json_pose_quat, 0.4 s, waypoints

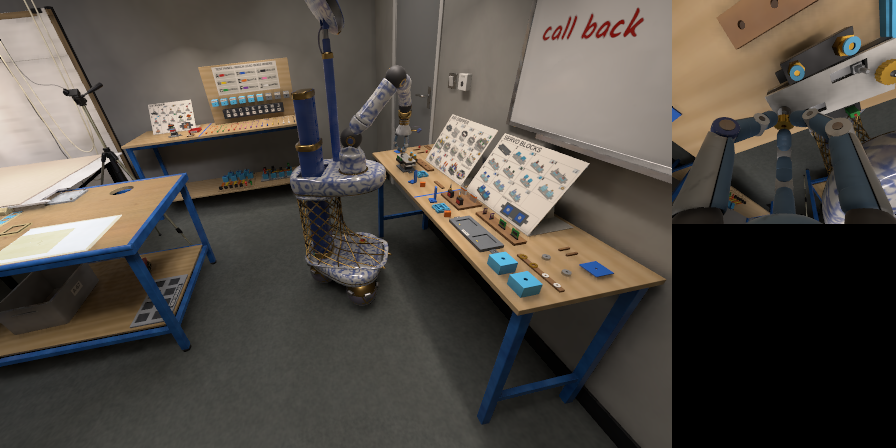R 311 323 821, -4 0 -100, -55 -83 2, 16, tips 0 -17 146, 14 8 146, -13 8 145. Base. Camera 325 -1431 1392, -23 82 -53, 97 21 -9
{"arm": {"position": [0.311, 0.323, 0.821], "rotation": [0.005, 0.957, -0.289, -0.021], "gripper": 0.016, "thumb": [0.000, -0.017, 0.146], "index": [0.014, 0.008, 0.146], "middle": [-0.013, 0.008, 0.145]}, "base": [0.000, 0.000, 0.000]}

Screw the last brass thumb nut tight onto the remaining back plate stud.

{"arm": {"position": [0.311, 0.323, 0.827], "rotation": [0.005, 0.957, -0.288, -0.026], "gripper": 0.001, "thumb": [0.000, -0.015, 0.145], "index": [0.010, 0.005, 0.144], "middle": [-0.011, 0.006, 0.144]}}
